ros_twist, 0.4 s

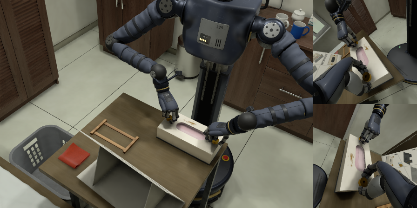R 329 -72 878, 0 -1 -100, 54 84 -1, 29, tips 16 24 124, 23 68 125, 5 68 125, -10 43 56, -22 42 51. L 359 162 876, -1 1 -100, 10 100 1, 30, tips 15 -24 124, 23 -68 125, 6 -70 126, -10 -43 56, -22 -42 51. Base. Camera 1347 292 1974, -67 -29 -69, -44 90 5

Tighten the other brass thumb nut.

right_twist: {linear: {x: 0.002, y: -0.001, z: 0.001}, angular: {x: 0.01, y: 0.01, z: 1.65}}
right_gripper: {position: 0.030}
right_thumb: {thumb_x: 0.001, thumb_y: -0.002, thumb_z: 0.000}
right_index: {index_x: 0.000, index_y: 0.003, index_z: 0.000}
right_middle: {middle_x: 0.000, middle_y: 0.002, middle_z: 0.000}
right_ring: {ring_x: 0.000, ring_y: -0.007, ring_z: 0.008}
right_little: {little_x: 0.001, little_y: -0.005, little_z: 0.011}
left_twist: {linear: {x: -0.002, y: -0.001, z: 0.001}, angular: {x: 0.00, y: 0.00, z: 1.65}}
left_gripper: {position: 0.031}
left_thumb: {thumb_x: 0.000, thumb_y: 0.000, thumb_z: 0.000}
left_index: {index_x: -0.001, index_y: -0.003, index_z: 0.000}
left_middle: {middle_x: 0.000, middle_y: 0.000, middle_z: 0.000}
left_ring: {ring_x: 0.001, ring_y: 0.004, ring_z: 0.014}
left_little: {little_x: -0.001, little_y: 0.004, little_z: 0.009}
cmd_vel: {linear: {x: 0.000, y: 0.000}, angular: {z: 0.000}}
